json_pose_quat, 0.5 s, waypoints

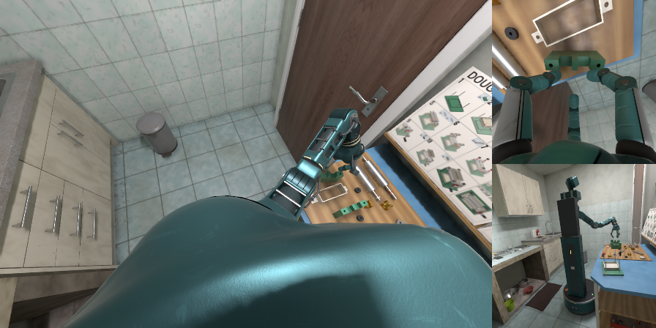R 299 -478 124, 0 0 -100, 78 63 0, 48, tips 0 -32 153, 28 16 152, -28 16 152. Base. Camera 91 -22 781, 45 -16 -88, -34 -94 0
{"arm": {"position": [0.299, -0.478, 0.124], "rotation": [0.001, -0.430, -0.903, -0.001], "gripper": 0.048, "thumb": [0.000, -0.032, 0.153], "index": [0.028, 0.016, 0.152], "middle": [-0.028, 0.016, 0.152]}, "base": [0.000, 0.000, 0.000]}

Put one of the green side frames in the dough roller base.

{"arm": {"position": [0.276, -0.468, 0.077], "index": [0.028, 0.017, 0.152]}}
